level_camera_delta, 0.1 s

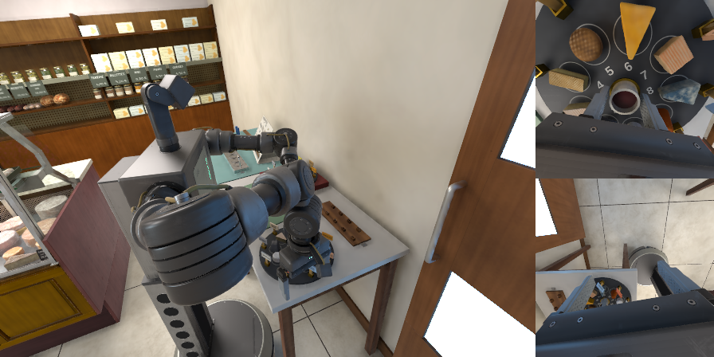R 44 525 393, 0 100 0, -84 0 -54, 110. L 45 772 746, 0 100 0, 4 0 -100, 53. Base. Camera 1667, -5 50 87, 100 9 0

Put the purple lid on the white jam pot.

R500500500500500500500 L500487500500500500506 B500500500
